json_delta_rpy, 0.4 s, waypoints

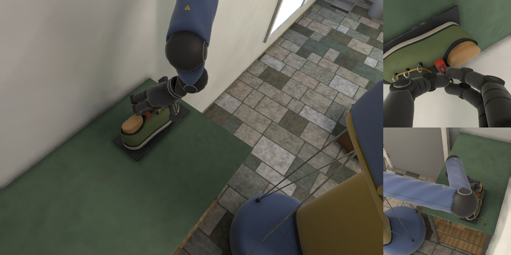R 728 -264 150, 58 -20 -79, 76 47 44, 0, tips 0 -6 159, 15 7 161, -15 6 158. Base. Camera 585 218 792, -2 -54 -84, -100 -4 5

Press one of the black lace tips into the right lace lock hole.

{"arm": {"position": {"x": 1.3, "y": 1.0, "z": 3.4}, "rotation": {"roll": -0.1, "pitch": -3.8, "yaw": 16.2}, "thumb": {"thumb_x": 0.0, "thumb_y": 7.5, "thumb_z": -4.9}, "index": {"index_x": 0.0, "index_y": -10.0, "index_z": -5.0}, "middle": {"middle_x": 0.0, "middle_y": -1.7, "middle_z": -0.9}}, "base": {"forward": 0.0, "left": 0.1, "turn_left": 0.0}}
